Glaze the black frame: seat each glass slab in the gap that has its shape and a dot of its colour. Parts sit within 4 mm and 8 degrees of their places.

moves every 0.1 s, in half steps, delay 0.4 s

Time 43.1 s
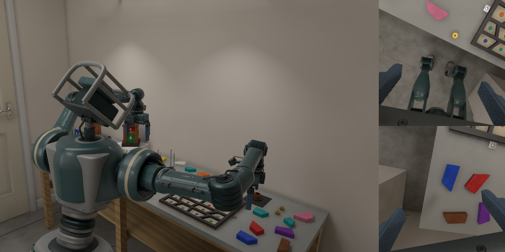C515 R567641499498599511525490596110e534597427 L442612587500600500590500456110e368569590

R499514521494508499500e515512521
R499512518494508499500e514510520
R500508516495506497500e512508519
R502506515495506497500e511506516
R502504513495504497500e508504517
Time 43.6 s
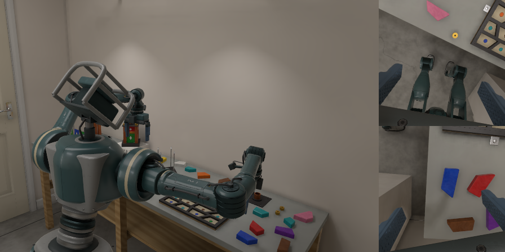C515 R567649504496600507536495593110e538604433 L442612587500600501590500456110e368569590

R503502511497504498500e506502513
R502502508497504498500e505502510
R501502505e505500508
R500500504499502497500e502500504
Re502500501
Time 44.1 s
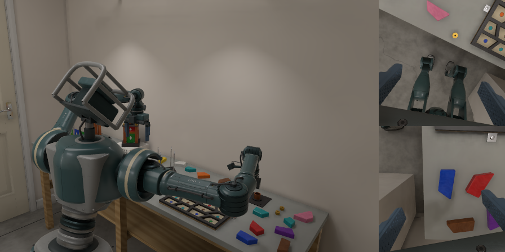C515 R567651508498600502541499591110e541606438 L442612587500600501590500456110e368569590

hold
hold
R504514498499502502460
R509528496499510502460
R523548493500526500460
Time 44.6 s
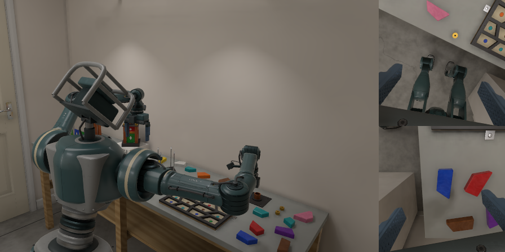C515 R567651510500600500544500590110e541606440 L442612587500600501590500456110e368569590

R537562490500544500460
R555570482500564500463
R568568481498578499500
R575554477499584497500
R576542479499588497500
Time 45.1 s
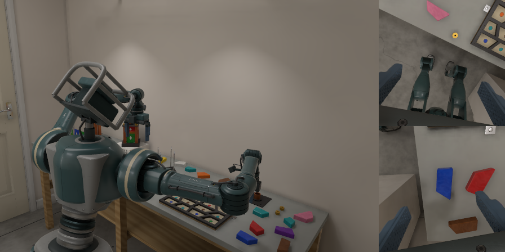C515 R570657509500600500551500586089e541607440 L442612587500600500590500456110e368569590

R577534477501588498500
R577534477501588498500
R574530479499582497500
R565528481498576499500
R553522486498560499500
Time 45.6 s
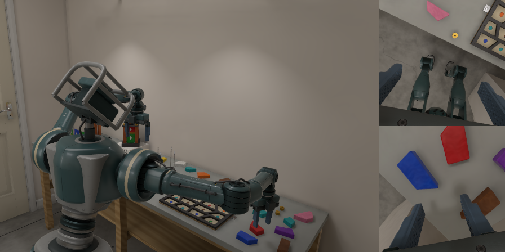C515 R587672504499600500594501534052e543608444 L442612587500600501590500456110e368569590

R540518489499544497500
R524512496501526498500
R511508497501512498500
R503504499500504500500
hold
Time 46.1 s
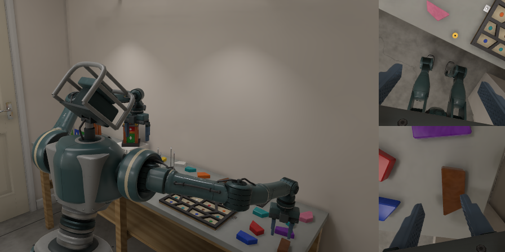C515 R604680498499600500594501465052e546612453 L442612587500600501590500456110e368569590

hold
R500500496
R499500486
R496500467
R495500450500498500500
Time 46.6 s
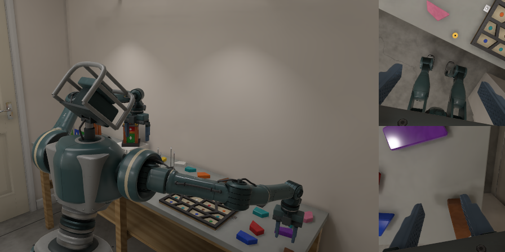C515 R607682497499600501588501453052e547613456 L442612587500600501590500456110e368569590

R496500441
R496500446
R496500460
R499500478
R500500493
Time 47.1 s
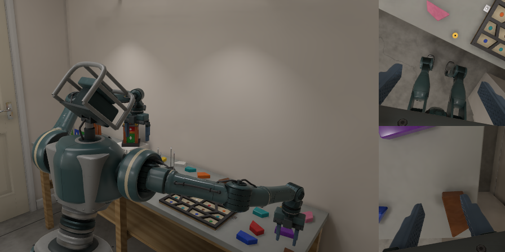C515 R607682493500600500588501453052e545612451 L442612587500600500590500456110e368569590

hold
hold
hold
R502508497500498500500
R501518494
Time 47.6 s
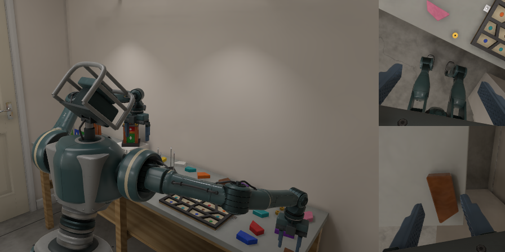C515 R606682483500600500589500454052e544610445 L442612587500600500590500456110e368569590

R501530494
R500534496
R501530498
R500522500
R500512500
hold
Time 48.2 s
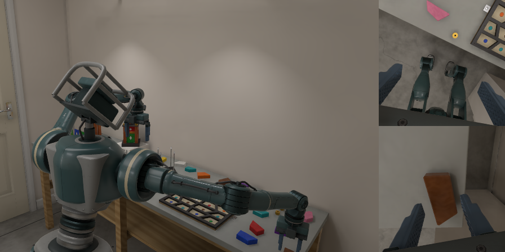C515 R607686482500600500589500455052e544611446 L442612587500600501590500456110e368569590

R500500500
hold
R500500500500500500460
R500500500500500500460
R500500500500500500460
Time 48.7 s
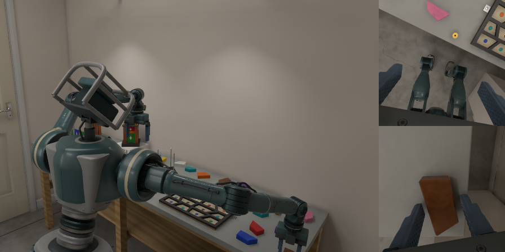C515 R607691481500600500589501455052e544612447 L442612587500600501590500456110e368569590

R500500500500500500460
R500500500500500500490
R500500500500500500490
R500498500500500500490
R495490504500502500500
R488476512500506500500
R470460531500516500500
R449448549500526500500
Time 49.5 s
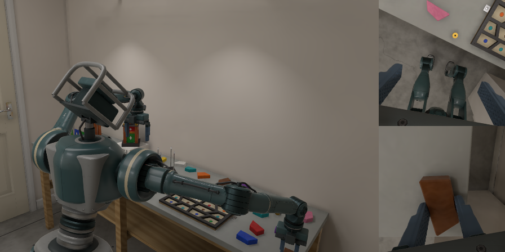C515 R607691481500600500589501455037e544612447 L442612587500600501590500456110e368569590

R427444570500536500500
R411450584500544500500
R403466593499550502500
R402482595499552502500
R401494597499552502500
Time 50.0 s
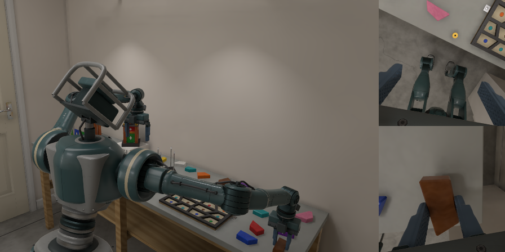C515 R599682489500600500582500443037e543609443 L443612587500600500590500456110e368569590

R401498597500552500500
R401500597500552500500e518510551
R400500596500552500500e518510563
R402498595500552500500e516512573
R401500594500552500500e514514581
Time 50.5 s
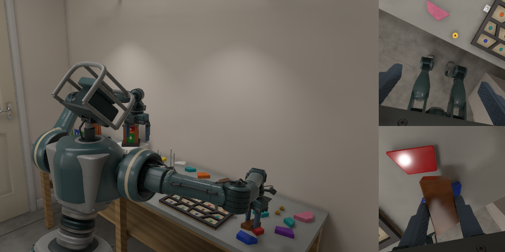C515 R577676511500600500553500415037e543609445 L443612587500600501590500456110e368569590

R402498595500552500500e509516592
R402498595500552500500
R402498595500552500500
R402500595501552498500
R405500594501552498500
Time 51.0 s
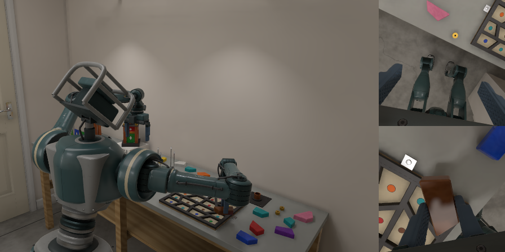C515 R548676539500600500505500400037e548612462 L442612587500600501590500456110e368569590

R406500593501550498500
R418506581500544500500e467510597
R432516566502536501500
R454528545502526501500
R472536527501516498500
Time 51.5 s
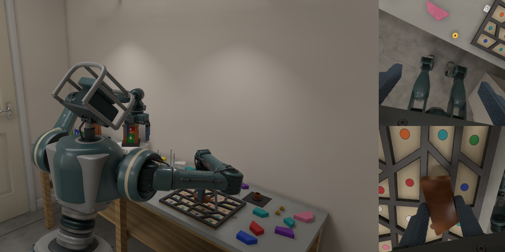C515 R523676564501600500460500408037e546618489 L442612587500600501590500456110e368569590

R488532512
R495522504500502500500
R500510500
hold
hold
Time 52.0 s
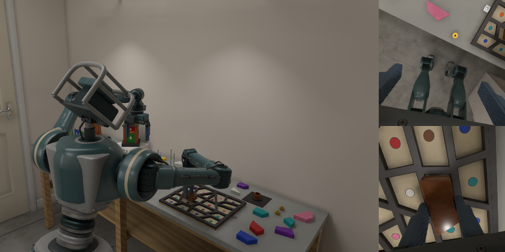C515 R509682577501600500439500421037e538622508 L443612587500600501590500456110e368569590

hold
R500502500
R499506502500502500500
R499512502
R500516500
R500516500
R498514499
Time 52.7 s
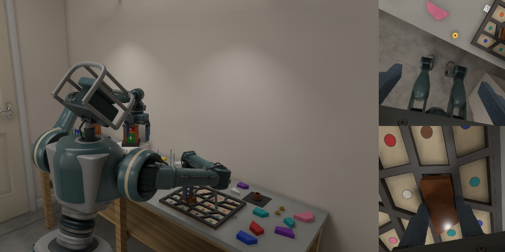C515 R509685577500600500438500421037e538623508 L442612587500600500590500456110e368569590

hold
hold
hold
R500500500500500500517
hold
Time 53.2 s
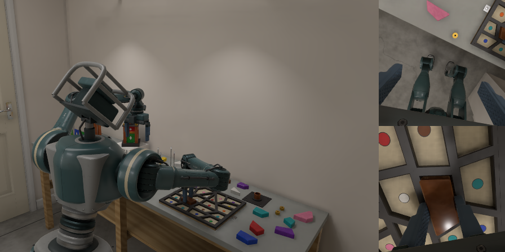C515 R509688578500600500437500422037e537625509 L442612587500600501590500456110e368569590

R500498500
R500496500
R500490500
R501484498
R505472496
R512462488500502500500
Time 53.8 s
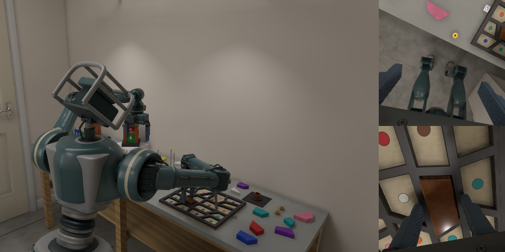C515 R508689578500600500437500422054e537625509 L442612587500600501590500456110e368569590

R529462468
R550470444500502500500
R572484420499502502500
R586494405499504502500
R594500396500504500500
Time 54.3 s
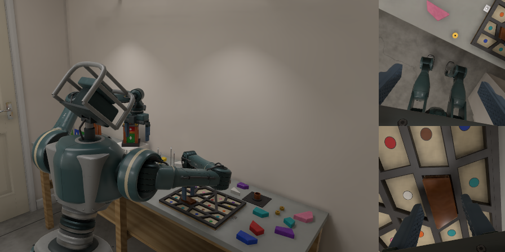C515 R510683577500600500437500422054e538622507 L442612587500600500590500456110e368569590

R596502392500504500500
R596502392499504502500
R596502392499504502500
R598500393500504500500
R598500393500504500500
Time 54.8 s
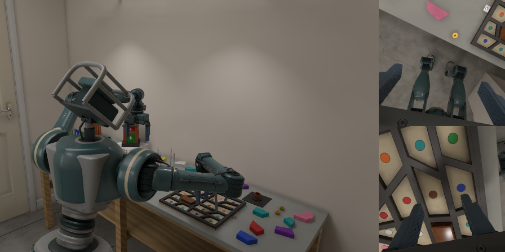C515 R529679556500600501435501424054e547618483 L443612587500600500590500456110e368569590

R594500400498504499500
R584504408498504499500
R567510428500504500500
R549516446
R529516468
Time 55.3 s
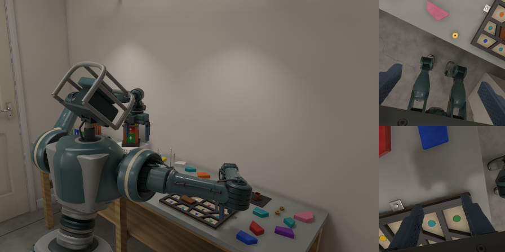C515 R554679527500600501433501426054e546612453 L442612587500600500590500456110e368569590

R514512485
R505508496
hold
hold
hold
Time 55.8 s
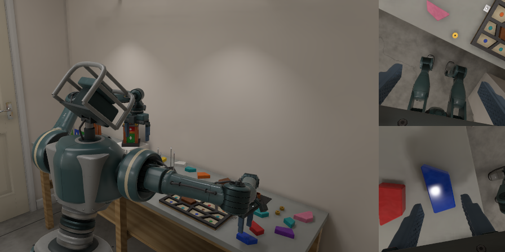C515 R570681510500600500431500428054e542608442 L442612587500600500590500456110e368569590

R500508500
R503516499500502500500
R503528499
R503534499
R501530498
R500520500
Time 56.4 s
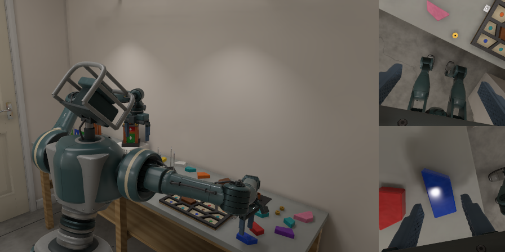C515 R571683509500600500431500428054e542609442 L442612587500600501590500456110e368569590

R500512500
hold
hold
hold
R500500500500500500460
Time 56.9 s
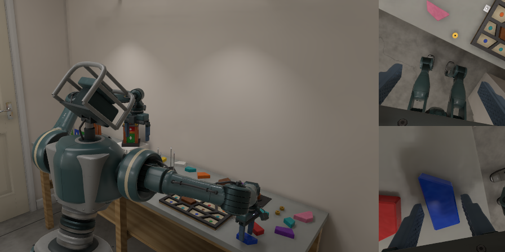C515 R571690509500600500430500428054e543610444 L442612587500600501590500456110e368569590

R500500500500500500460
R500500500500500500460
R500500500500500500460
hold
hold
R500494500
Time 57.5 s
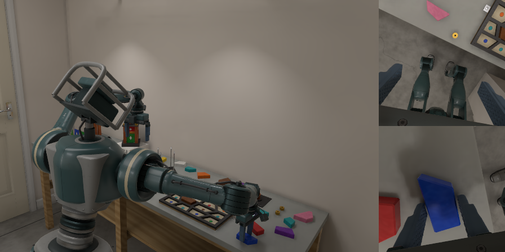C515 R571691509500600500430500428041e543610444 L442612587500600500590500456110e368569590

R499484502
R491468506
R481452516
R461444533500498500500
R438444551500496500500
R420458566500494500500
R409474576500494500500e518512551
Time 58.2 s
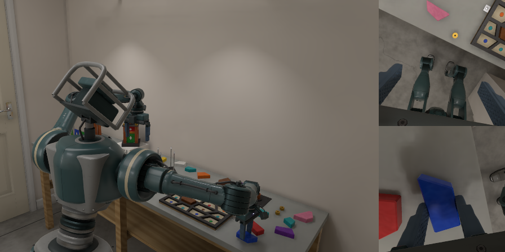C515 R570688509500600500430500428039e543609443 L443612587500600500590500456110e368569590

R403490579499494502500e519514568
R402496581500494500500e518514579
R403498579500494500500
R403498579500494500500
R411504573
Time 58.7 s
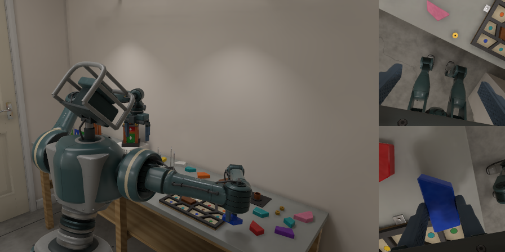C515 R554676523501600500433501426039e545611449 L442612587500600501590500456110e368569590

R424512564500496500500
R443522547
R462532531
R479534515502498501500
R492528505
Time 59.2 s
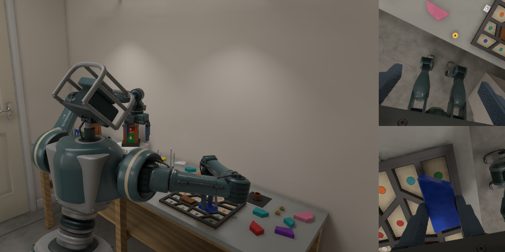C515 R531676542501600500436500423039e548615472 L442612587500600501590500456110e368569590

R497518501
hold
hold
hold
R502502501500502500500
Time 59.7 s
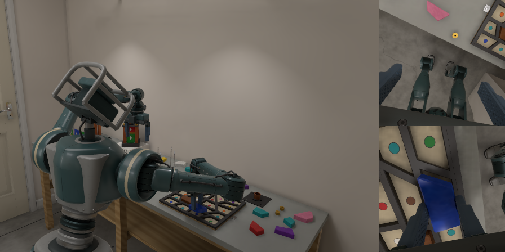C515 R520683552500600500438500422039e547620482 L443612587500600501590500456110e368569590

R502508501500504500500
R500514500
R500518500
R500516500
R500512500
R500506500
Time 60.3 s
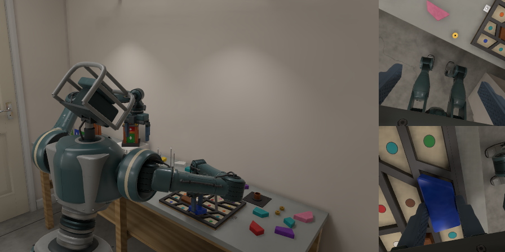C515 R520685552500600500437500423039e547621482 L442612587500600500590500456110e368569590

hold
hold
R500500500500500500517
hold
R500498500
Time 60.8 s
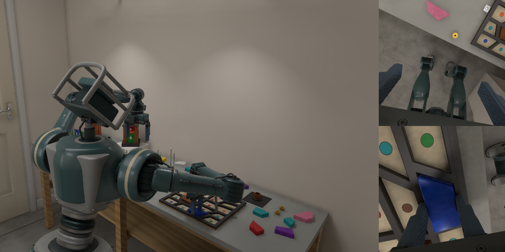C515 R520689552500600500437500423039e546622482 L442612587500600501590500456110e368569590

R500496500
R500490500
R503484499
R507472497498502499500
R515462495498504499500
R536462487500506500500
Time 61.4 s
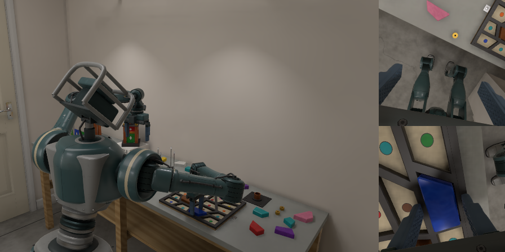C515 R520689552500600500437500423056e546622482 L442612587500600500590500456110e368569590

R561470476500510500500
R591484466500516500500
R611494460500520500500
R621500454500522500500e501478440
R624500454500522500500
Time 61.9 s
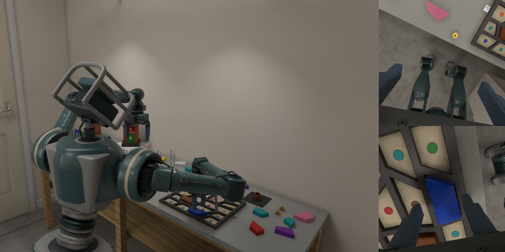C515 R522682551501600500435500424056e547619480 L442612587500600500590500456110e368569590

R624500454500522500500
R624500454501522498500
R619502455501520498500
R607504460500518500500
R585508468498516499500
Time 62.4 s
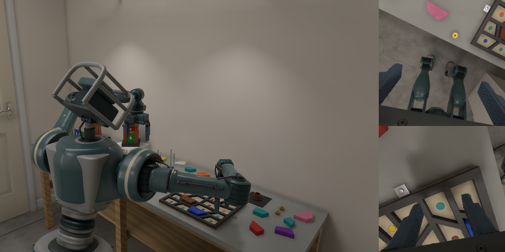C515 R551679540500600500423500437056e548614465 L442612587500600500590500456110e368569590

R563514477499512497500
R538516488
R518514494
R505508499500502500500
R500502500
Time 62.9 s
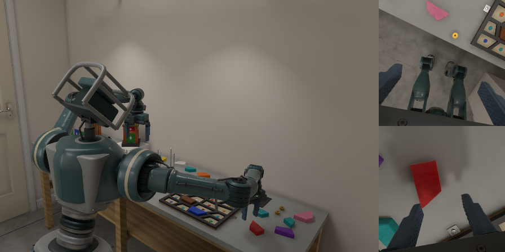C515 R578679529499600500413500450056e547614462 L442612587500600501590500456110e368569590

hold
hold
R500508500
R500518500
R498528499
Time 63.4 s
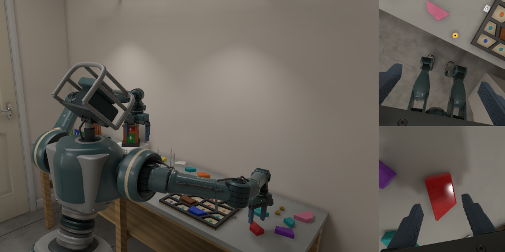C515 R585682526500600500411500454056e547615463 L442612587500600501590500456110e368569590

R500532500500502500500
R501532498
R501524498
hold
hold
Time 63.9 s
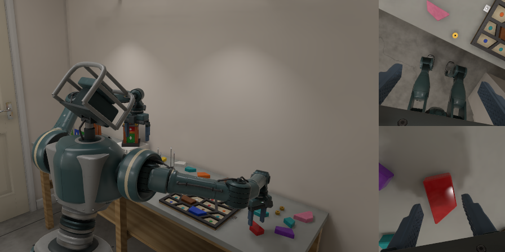C515 R585686527500600500411500454056e547616463 L442612587500600501590500456110e368569590

R499500502
hold
hold
hold
R500500500500500500460
R500500500500500500460
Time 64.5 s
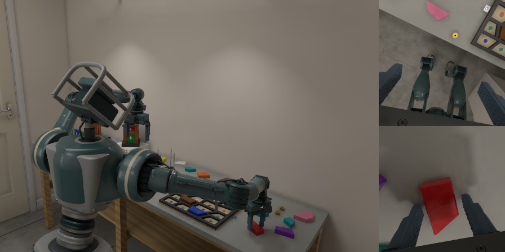C515 R585691526500600500411500455056e547617464 L442612587500600501590500456110e368569590

R500500500500500500460
R500500500500500500460
R500500500500500500490
R500500500500500500490
R500494500500498500490
R498484503500494500500
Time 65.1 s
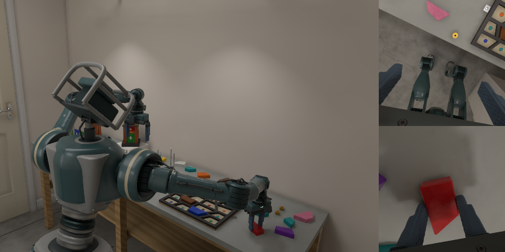C515 R585691526500600500411500455041e547617464 L442612587500600501590500456110e368569590

R492468509500482500500
R483452516500464500500
R474444524500444500500
R466444533500428500500
R460456539500418500500e504484516
R457474540499412502500e502490520
R456488541501410503500
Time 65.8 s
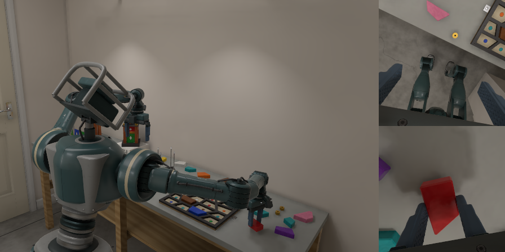C515 R583685528500600500418500443041e548616463 L443612587500600500590500456110e368569590

R457498540501412503500
R459500541502412501500
R457500540500410500500
R457500540500410500500
R457498540500410500500
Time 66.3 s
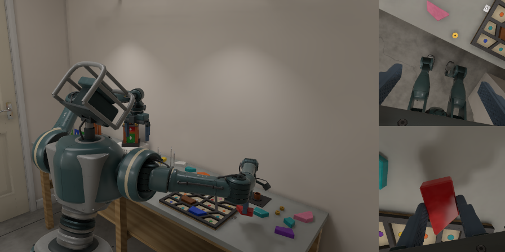C515 R573675538500600500477500403041e548614467 L443612587500600501590500456110e368569590

R459498541502412501500
R457498540502412501500
R457500540502410501500e498496534
R456500541500410500500
R459498541500412500500
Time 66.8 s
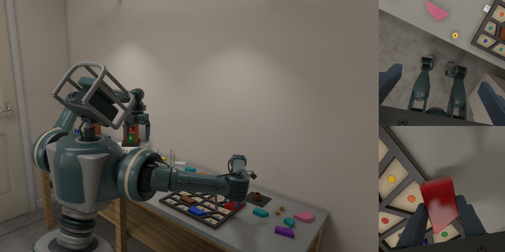C515 R562676548500600500555500416041e548615475 L442612587500600500590500456110e368569590

R459498541500412500500
R460498539500410500500
R457500540499410502500
R458504538499414502500
R461512537502418501500
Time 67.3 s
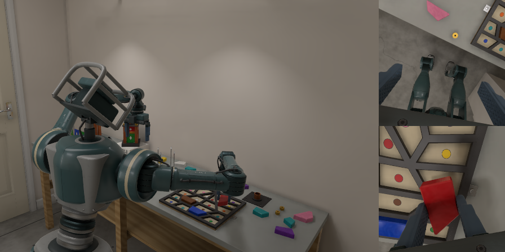C515 R551676559500600500598500481041e547615484 L442612587500600501590500456110e368569590

R468522530502430501500
R477532523500448500500
R484534514500466500500
R490528508500482500500
R496516502500492500500
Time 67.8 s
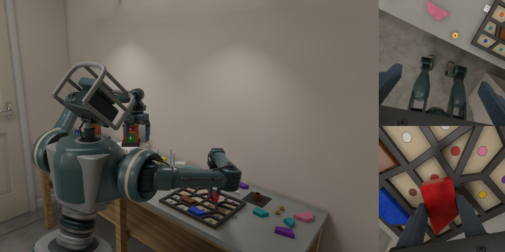C515 R540677569500600500583500556041e545617494 L442612587500600501590500456110e368569590

R499506502
hold
hold
hold
R501500498
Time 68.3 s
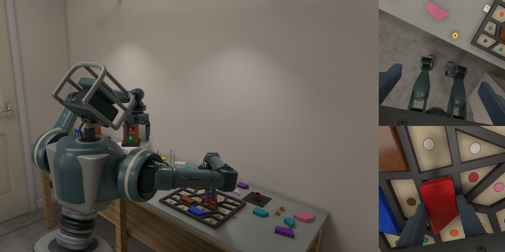C515 R536684573500600500563501578041e543620499 L443612587500600501590500456110e368569590

R502502497
R502504497
R501504498
R501510498
R500516500
R500516500
R500514500
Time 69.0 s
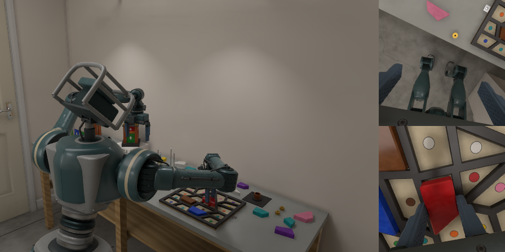C515 R537685573500600500563500578041e543620498 L442612587500600500590500456110e368569590

hold
hold
hold
R500500500500500500510 L498492503500498500500
R500500500500500500504 L495480511500494500500
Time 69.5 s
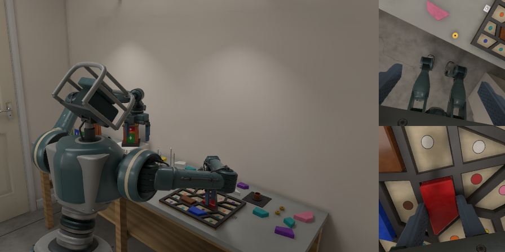C515 R537688572500600500563500578041e542622499 L442612587500600500590500456110e368569590

R500490500 L488466530498486499500
R501480498 L482460550498478499500
R504464498 L473464568500470500500
R509454489500502500500 L469472577502466501500
R522456476500504500500 L471484574500468500500
